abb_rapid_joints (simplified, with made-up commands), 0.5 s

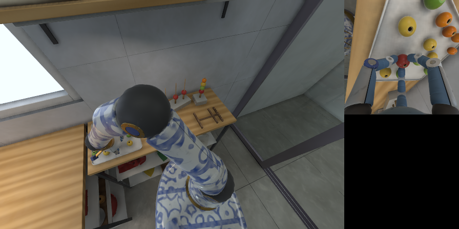R joints -60 31 8 113 -45 30 90, 316 416 42, 35 10 -93, 90 24 37, 26, tips 0 -18 146, 20 11 146, -20 11 146. Torso joints 483. Base. Camera 13 144 698, 58 -6 -81, -10 -99 0
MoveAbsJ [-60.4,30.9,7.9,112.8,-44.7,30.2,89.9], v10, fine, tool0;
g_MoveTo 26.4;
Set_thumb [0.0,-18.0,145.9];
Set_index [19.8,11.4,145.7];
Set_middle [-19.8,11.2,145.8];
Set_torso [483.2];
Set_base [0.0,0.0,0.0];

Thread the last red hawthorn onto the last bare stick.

MoveAbsJ [-53.0,18.9,11.7,110.7,-33.7,42.5,79.4], v300, fine, tool0;
g_MoveTo 11.4;
Set_thumb [0.0,-11.8,143.3];
Set_index [12.0,7.4,142.5];
Set_middle [-11.1,6.5,142.0];
Set_base [-0.2,0.1,0.0];
